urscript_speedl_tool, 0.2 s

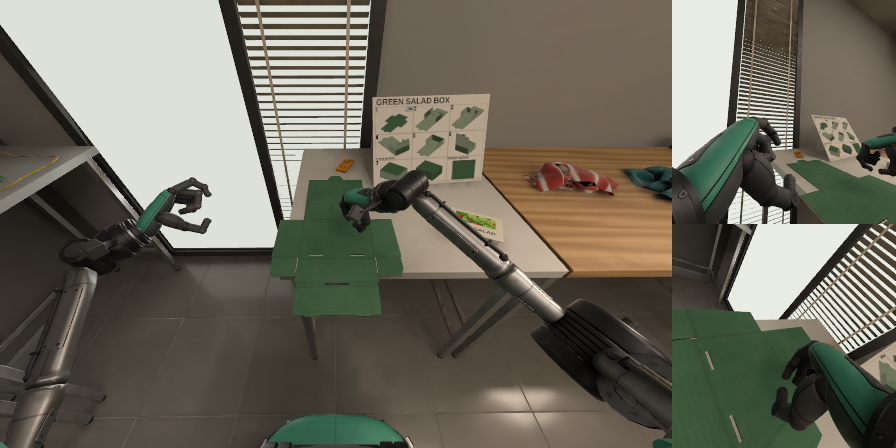R 42 418 437, -9 99 12, -57 -14 81, 5, tips 17 31 106, 19 58 108, 6 44 74, -10 40 66, -21 39 60. L -286 333 399, 83 41 39, 1 68 -73, 30, tips 16 -16 109, 16 -78 108, 6 -44 74, -10 -40 66, -22 -39 60. Base. Head 0 39. Camera 1340, 0 69 72, 100 0 0

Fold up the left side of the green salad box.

speedl(in_tool([0.001, -0.003, 0.013, 0.00, 0.00, 0.00]), a=5) # right
rq_move(250) # right
set_thumb([0.000, 0.010, 0.000]) # right
set_index([0.000, 0.000, 0.000]) # right
set_middle([0.000, 0.000, 0.000]) # right
set_ring([0.000, 0.000, 0.000]) # right
set_little([0.000, 0.000, 0.000]) # right
speedl(in_tool([-0.003, -0.003, 0.090, -0.39, -0.10, 0.61]), a=5) # left
rq_move(172) # left
set_thumb([0.000, 0.000, 0.000]) # left
set_index([0.000, 0.000, 0.000]) # left
set_middle([0.000, 0.000, 0.000]) # left
set_ring([0.000, 0.000, 0.000]) # left
set_little([0.000, 0.000, 0.000]) # left
set_base([0.000, 0.000, 0.00])
set_head([0.00, 0.00])
